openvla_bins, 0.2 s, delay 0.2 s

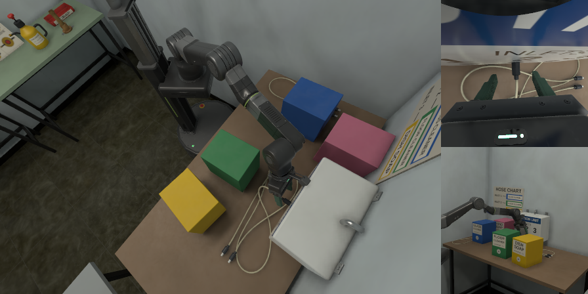R 243 184 777, 29 73 62, -61 64 -46, 70. Base. Camera 946, -17 -41 -90

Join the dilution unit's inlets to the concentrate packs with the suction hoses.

130 109 135 127 114 91 161 128 128 128
